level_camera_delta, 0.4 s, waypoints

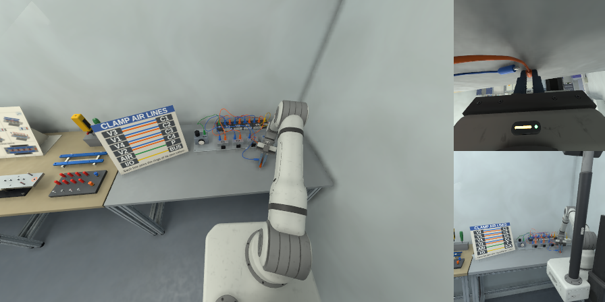R 206 740 531, -31 66 -68, 91 0 -41, 11. Base. Camera 755, 0 76 65, 100 0 0

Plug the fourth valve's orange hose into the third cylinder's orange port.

R497378530550491485489
